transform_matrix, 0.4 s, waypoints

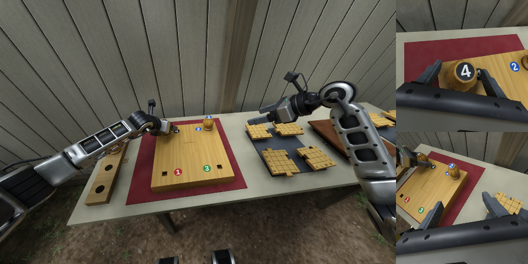R 493 -269 977, 55 50 -67, 67 -74 0, 85. L 623 91 846, 67 -25 -70, -35 -94 0, 85. Base. Camera 122 -9 1267, 73 -8 -68, -11 -99 0
right matrix: 0.499 0.668 0.553 0.493 0.443 -0.744 0.500 -0.269 0.745 -0.005 -0.667 0.977; gripper: 0.085
left matrix: 0.654 -0.348 0.672 0.623 -0.242 -0.938 -0.249 0.091 0.717 0.000 -0.697 0.846; gripper: 0.085
base: 0.000 0.000 0.000

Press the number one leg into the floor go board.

right matrix: 0.499 0.668 0.552 0.493 0.442 -0.744 0.500 -0.269 0.745 -0.005 -0.667 0.976
left matrix: 0.639 -0.408 0.652 0.589 -0.285 -0.913 -0.292 0.136 0.715 0.001 -0.699 0.888
